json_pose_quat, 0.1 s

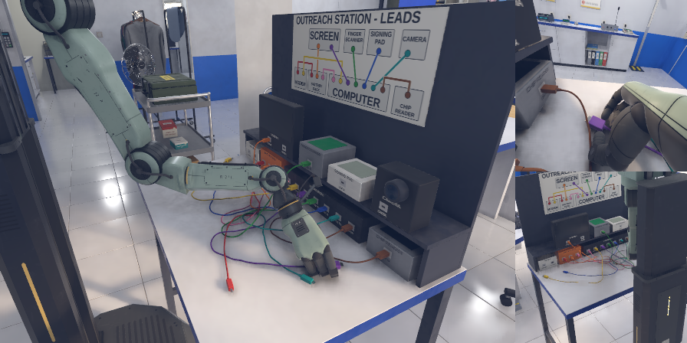R 588 -410 0, 44 -12 -89, -26 -96 0, 15, tips 22 33 129, 23 80 131, 8 52 90, -14 48 79. Camera 172 -937 566, 35 84 -42, 92 -39 -1
{"arm": {"position": [0.588, -0.410, 0.000], "rotation": [0.032, 0.964, -0.129, 0.230], "gripper": 0.015, "thumb": [0.022, 0.033, 0.129], "index": [0.023, 0.080, 0.131], "middle": [0.008, 0.052, 0.090], "ring": [-0.014, 0.048, 0.079]}}

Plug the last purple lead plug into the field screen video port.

{"arm": {"position": [0.592, -0.412, -0.003], "rotation": [0.032, 0.964, -0.129, 0.231], "index": [0.023, 0.081, 0.131], "middle": [0.008, 0.053, 0.089], "ring": [-0.014, 0.049, 0.079]}}
